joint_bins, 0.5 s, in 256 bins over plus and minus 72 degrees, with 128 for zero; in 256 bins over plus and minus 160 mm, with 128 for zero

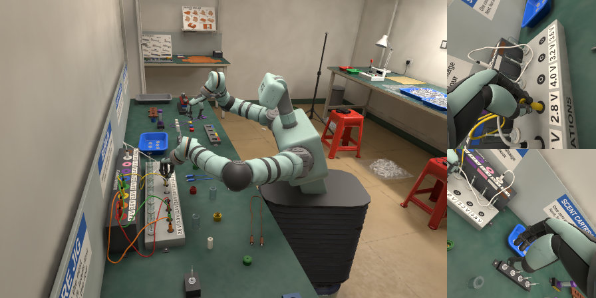R joints 98 60 -27 113 124 -139 106, 557 -157 225, 0 0 -100, 98 17 0, 21, tips 13 22 105, 20 56 105, 6 56 105. L joints 110 72 -82 106 86 -59 47, 647 153 71, 17 10 -98, -80 59 -8, 0, tips 10 -31 105, 20 -40 105, 5 -37 103. Torso joints 71. Base. Camera 424 1214 747, -1 -89 -45, -100 -2 5

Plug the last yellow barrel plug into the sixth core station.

128 129 128 130 129 128 129 68 128 128 128 128 128 128 128 128 128 132 129 129 130 133 124 129 1 128 127 127 128 129 128 128 128 127 129 128 128 128
